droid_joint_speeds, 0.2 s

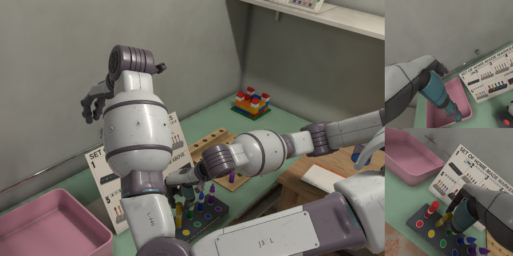R joints 60 15 -72 100 15 -86 66, 630 154 135, 0 0 -100, 99 12 0, 10, tips 20 34 153, 25 74 155, 9 56 78. L joints 67 44 -28 104 47 -96 29, 752 316 465, 0 0 -100, -100 0 0, 119, tips 22 14 152, 30 -130 154, 6 -130 154. Torso joints 541. Base. Camera 22 889 1050, 52 -67 -54, -77 -64 6

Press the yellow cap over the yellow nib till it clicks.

[0.00, 0.00, 0.01, 0.01, 0.01, -0.01, 0.00, 0.83, 0.005, -0.028, 0.000, -0.008, 0.046, -0.002, 0.000, -0.005, 0.024, 0.00, 0.00, 0.00, 0.00, 0.00, 0.00, 0.00, 0.00, 0.000, 0.000, 0.000, 0.000, 0.000, 0.000, 0.000, 0.000, 0.000, 0.000, 0.000, 0.000, 0.00]
